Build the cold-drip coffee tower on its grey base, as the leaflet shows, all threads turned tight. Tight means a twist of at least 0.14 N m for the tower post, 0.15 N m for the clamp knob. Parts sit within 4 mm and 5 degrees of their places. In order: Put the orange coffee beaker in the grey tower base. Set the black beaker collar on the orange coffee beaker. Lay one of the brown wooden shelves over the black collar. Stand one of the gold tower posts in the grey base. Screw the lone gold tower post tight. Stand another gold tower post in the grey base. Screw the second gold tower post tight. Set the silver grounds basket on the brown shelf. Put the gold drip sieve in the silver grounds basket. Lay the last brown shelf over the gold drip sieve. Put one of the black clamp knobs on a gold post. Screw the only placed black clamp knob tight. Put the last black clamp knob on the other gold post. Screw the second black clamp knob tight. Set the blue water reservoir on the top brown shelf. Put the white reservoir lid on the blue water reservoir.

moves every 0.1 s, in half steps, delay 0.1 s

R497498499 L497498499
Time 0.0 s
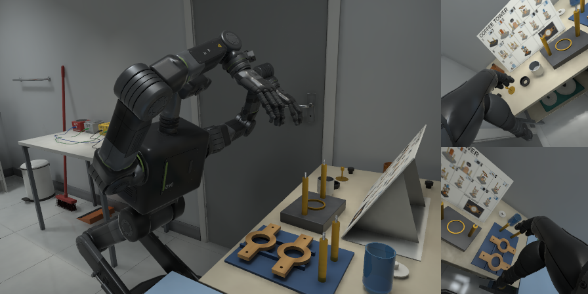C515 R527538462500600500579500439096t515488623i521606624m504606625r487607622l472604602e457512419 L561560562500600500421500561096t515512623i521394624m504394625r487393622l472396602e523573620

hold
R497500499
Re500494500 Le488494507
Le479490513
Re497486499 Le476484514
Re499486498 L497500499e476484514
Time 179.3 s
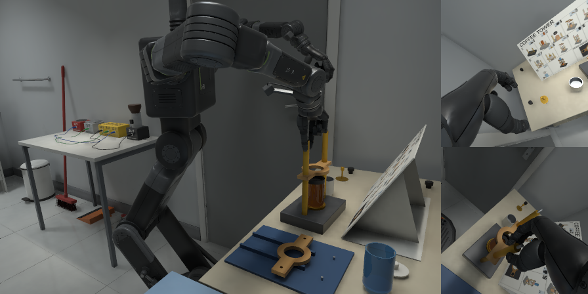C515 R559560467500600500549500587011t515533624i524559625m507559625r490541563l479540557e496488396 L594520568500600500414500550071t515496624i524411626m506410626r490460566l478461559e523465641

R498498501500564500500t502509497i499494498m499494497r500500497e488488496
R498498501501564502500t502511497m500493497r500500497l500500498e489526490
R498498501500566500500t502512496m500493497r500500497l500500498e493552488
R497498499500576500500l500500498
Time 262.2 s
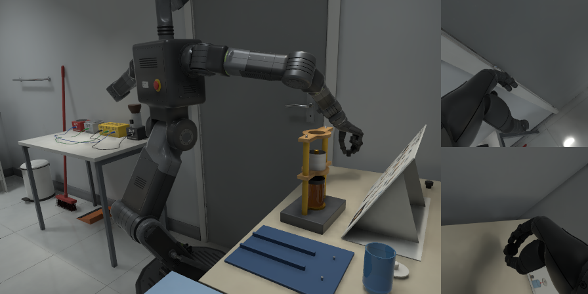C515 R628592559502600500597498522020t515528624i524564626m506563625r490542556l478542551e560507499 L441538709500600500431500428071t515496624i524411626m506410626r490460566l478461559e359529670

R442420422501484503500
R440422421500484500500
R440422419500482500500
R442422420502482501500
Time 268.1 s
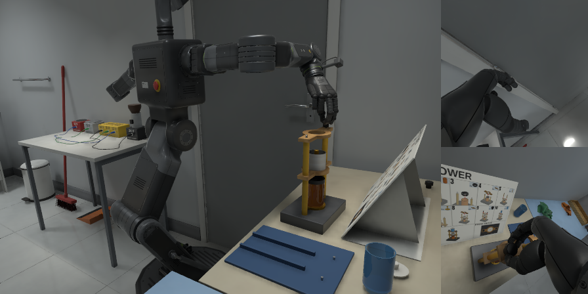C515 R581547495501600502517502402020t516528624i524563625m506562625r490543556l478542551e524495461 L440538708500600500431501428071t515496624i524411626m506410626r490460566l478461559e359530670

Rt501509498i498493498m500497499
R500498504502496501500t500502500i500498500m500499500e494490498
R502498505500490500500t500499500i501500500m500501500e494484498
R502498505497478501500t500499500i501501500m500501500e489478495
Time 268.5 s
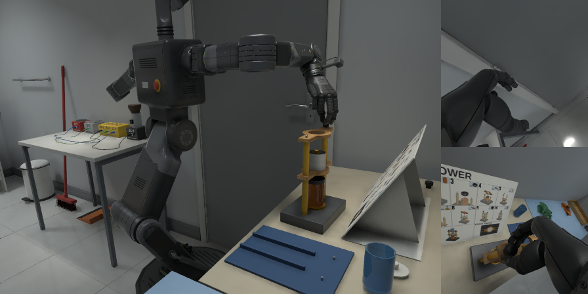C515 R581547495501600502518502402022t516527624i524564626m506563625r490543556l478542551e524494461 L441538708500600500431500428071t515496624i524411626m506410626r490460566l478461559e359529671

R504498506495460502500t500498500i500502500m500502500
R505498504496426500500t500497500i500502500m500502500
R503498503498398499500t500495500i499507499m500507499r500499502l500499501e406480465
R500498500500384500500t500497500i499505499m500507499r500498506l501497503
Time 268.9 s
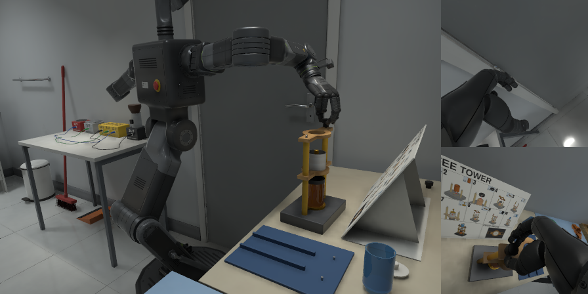C515 R582547495500600500550500413027t516524624i525567626m506566626r490543556l478542551e520491460 L441538708500600500431500428071t515496624i524411626m506410626r490460566l478461559e359529671

R500498500500380500500r500498506l500499504e379496469
R500498500500382500500t499500500m500502500r500498504l500499503
R501498503500388500500r500499503l500501504e410496488
R502498501500400500500m500499500r500500502
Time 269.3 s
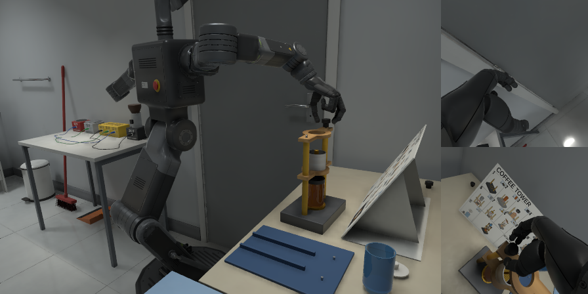C515 R581547495499600499596501473035t515522624i524572625m506572625r490540562l478540555e499488454 L440538708500600500431500428071t515496624i524411626m506410626r490460566l478461559e359529670

R504500502503408499500r500500502e458494498
R503498499503414499500r500500502l500500501
R503498499503418499500r500500502
R502498501503420499500
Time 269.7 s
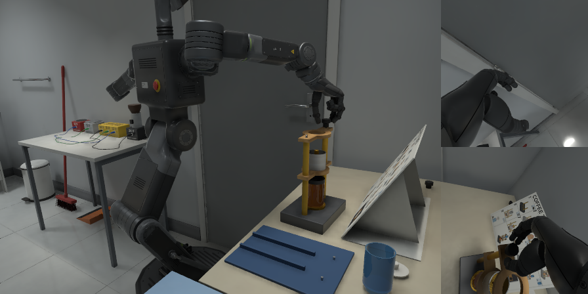C515 R581547495499600499595501533035t515522624i524572625m506572625r490540565l478540558e491487453 L440538709500600500431500428071t515496624i524411626m506410626r490460566l478461559e359529671

R504498502502416501500l501499501
R502500501500406500500
R502500501500396500500
R501500503500386500500l500499501
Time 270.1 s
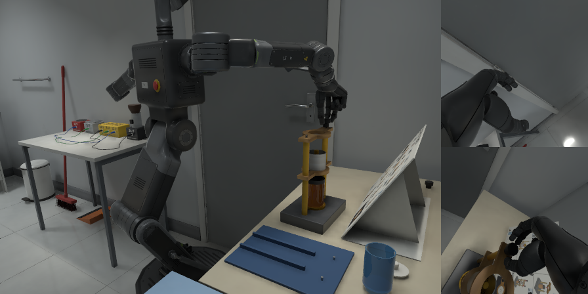C515 R581547495500600500562500578035t515522624i524572625m506572625r490540566l479540559e495493453 L440538708500600500431500428071t515496624i524411626m506410626r490460566l478461559e359529671

R503498503500388500500
R503498503500422500500
R501498503500464500500
hold
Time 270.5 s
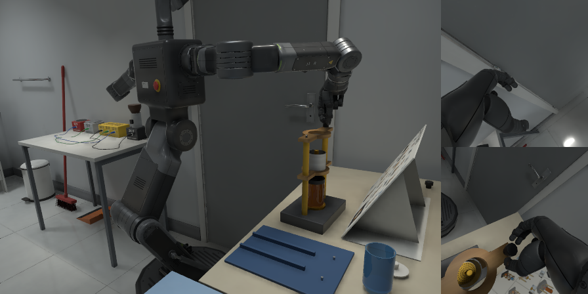C515 R582547495500600501506499600035t515522624i524572625m506572625r490540566l478539560e509498455 L441538708500600500431500428071t515496624i524411626m506410626r490460566l478461559e359529671

hold
hold
hold
hold
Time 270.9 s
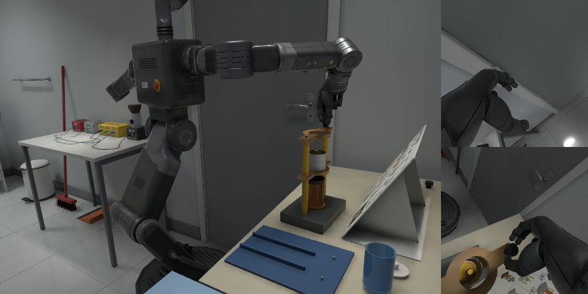C515 R581547495500600500505500600035t515522624i524572625m506572625r490540566l478539560e510498456 L440538708500600500431500428071t515496624i524411626m506410626r490460566l478461559e359529671

R503500503
hold
hold
hold
Rt500505500i500496500m500496500
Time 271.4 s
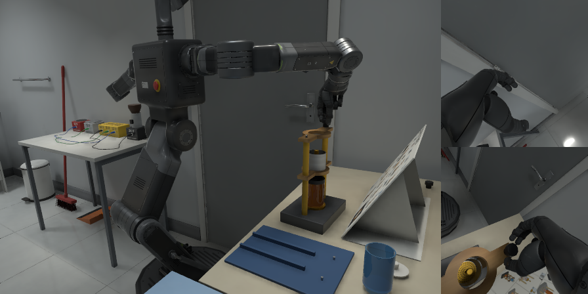C515 R582547495500600500505500600035t515522624i524572625m506572625r490540566l478539560e510497456 L441538708500600500431500428071t515496624i524411626m506410626r490460566l478461559e359529671

hold
Rt500504500i500496500m500496500
Rt500504500i500496500m500496500
Rt500499500i500496500m500496500
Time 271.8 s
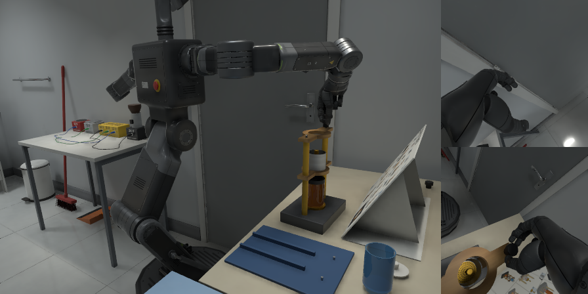C515 R582547495500600500505500600026t515526624i524567625m506567625r490540566l478539560e510497456 L441538708500600500431500428071t515496624i524411626m506410626r490460566l478461559e359529671

R501498503500506500500i500496500m500496500
R501498503500524500500i500498500m500496500e479504493
R501500503500548500500t501507499m500499500l501500499
R499500502500576500500t501513497i499497498m500497498r500501498l501501498
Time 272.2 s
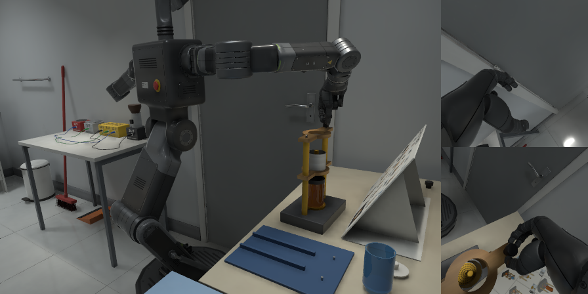C515 R582547495500600500515500599024t515525624i524564625m506563625r490540566l478539560e509498455 L441538708500600500431500428071t515496624i524411626m506410626r490460566l478461559e359529671

R500500500500598500500t501515496i499495498m500496497r500500497l501500497e421478487
R499498502500604500500t502514496i499494498m500495497r500500497l501500497
R500498504500600500500t503513497i499493499m500493498r500500497e439448496
R500496504500592500500i499492498r500500497l500500498
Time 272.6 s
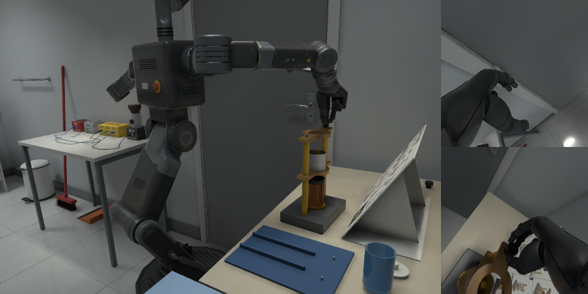C515 R582547495500600500569500573020t514529624i524565625m506564624r490540563l479539556e496494453 L440538708500600500431500428071t515496624i524411626m506410626r490460566l478461559e359530671

R502498505501586498500r500500497l500500498e476438505
R500498504500582500500i499493498r500500497l500500498e488462504
R500498504500582500500e502490501
R500498504498586499500t503514496r500501498l500501498
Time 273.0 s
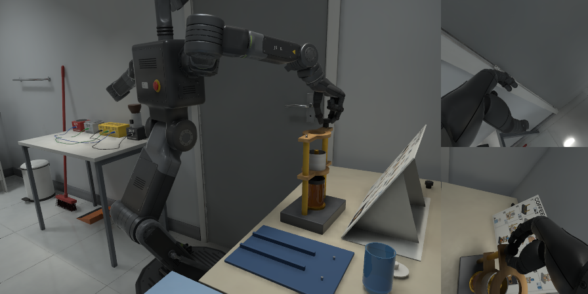C515 R582547495499600500597501525020t514529624i524564625m506564625r490540559l479539554e491483453 L441538708500600500431500428071t515496624i524411626m506410626r490460566l478461559e359529671

R502498505498590499500e535512499
R502498505498600499500
R502498505500610500500r500501499l500501499
R503498503498614499500
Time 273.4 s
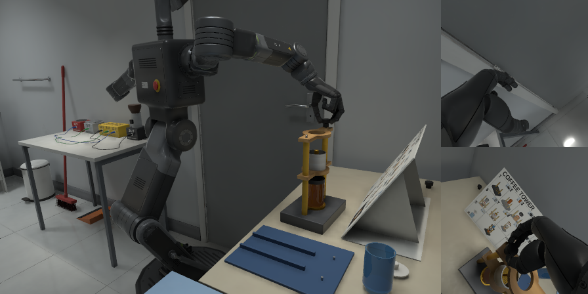C515 R582547495500600500594500465020t514529624i524564625m506564625r490541558l479540552e497485454 L440538708500600500431500428071t515496624i524411626m506410626r490460566l478461559e359529671

R503498503497616501500e613526525
R503498503497616501500t504513496r499501499l500501499
R503498503499606502500
R503498503497570501500
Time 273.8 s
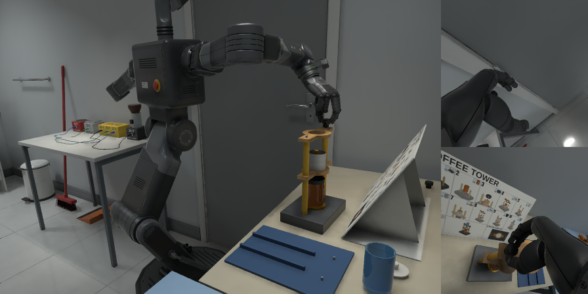C515 R582547495501600501545500411020t514529624i524564625m506564625r490542557l478542551e516489458 L441538708500600500431500428071t515496624i524411626m506410626r490460566l478461559e359529671

R503496503497532501500
hold
hold
Rt504513497m500494497r500501499
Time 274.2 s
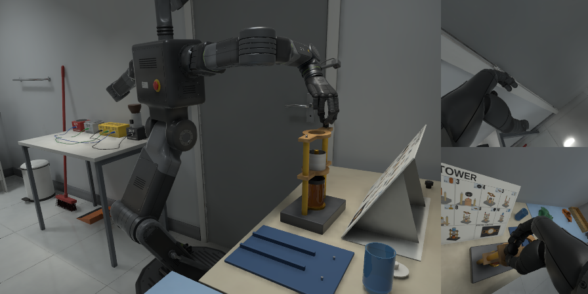C515 R582547495501600500524499403020t514529624i524564625m506564625r490542556l478542551e524491462 L440538708500600500431500428071t515496624i524411626m506410626r490460566l478461559e359529671

R503498503501496503500t502506499i499497499m500497499r500501500
R503498503501492503500t499500500i500501500m500500501r500499500
R503498503500482500500t500499500m500501500r500499500
R503498503500466500500t500498500i500501500m500502500
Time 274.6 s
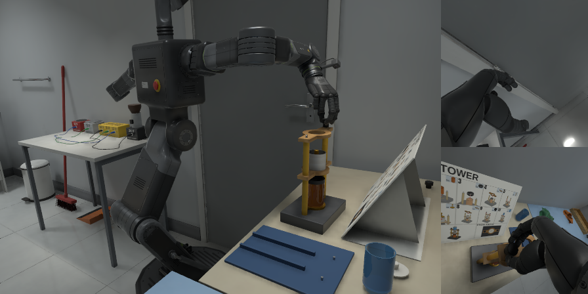C515 R582547495500600500527500404023t514528624i524565625m506565626r490542556l478542551e524491462 L440538708500600500431500428071t515496624i524411626m506410626r490460566l478461559e359529671

R501500503500430500500t500498500i500502500e438486477
R501498503499398502500t500497500i500503500m500503500
R499498502499380502500t501496500i500505500m500506499r500499504l500499501
R498498499500376500500l501498505e379478474
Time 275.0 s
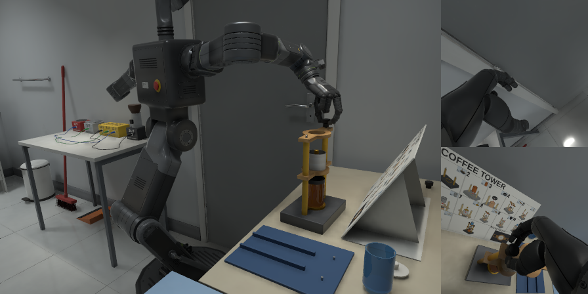C515 R582547496500600500569500428028t514525624i524568625m506568625r490541556l478542551e514488457 L441538708500600500431500428071t515496624i524411626m506410626r490460566l478461559e359530671

R500498500500384500500m500503500r500499507l500499504
R502498501501394498500l501498504
R501500503500404500500r500500504l501498503
R502500501502414501500r500500502l501499503
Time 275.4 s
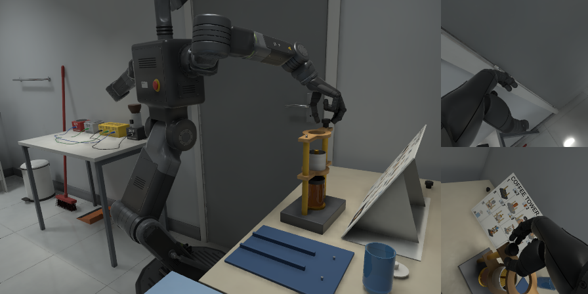C515 R582547496499600499600501493034t515522624i524571625m506572625r490540563l479539556e496484454 L440538708500600500431500428071t515496624i524411626m506410626r490460566l478461559e359529670

R503498499502420501500r500500502
R503498497501422498500
R503498499501420498500l500500501
R502500501500418500500
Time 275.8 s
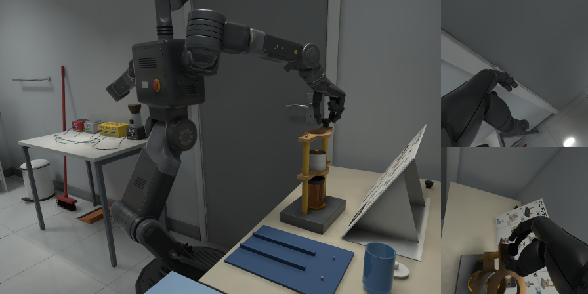C515 R582547495500600499590501544034t515522624i524571625m506572625r490540566l479539558e492481454 L440538709500600500431500428071t515496624i524411626m506410626r490460566l478461559e359529671

R503500503502412501500
R503500503502398501500
R503498503500384500500
R501498503500374500500
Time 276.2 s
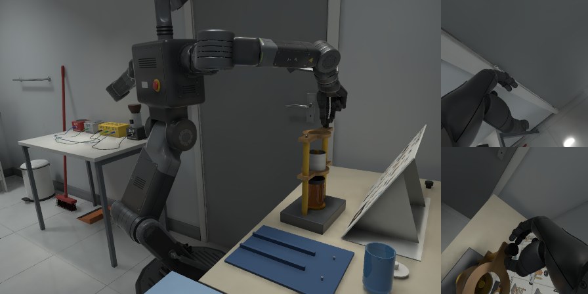C515 R582547495500600500548500588034t515522624i524571625m506572625r490540566l479539559e498491453 L440538708500600500431500428071t515496624i524411626m506410626r490460566l478461559e359529671

R501498503500384500500
R501498503499422502500
hold
hold
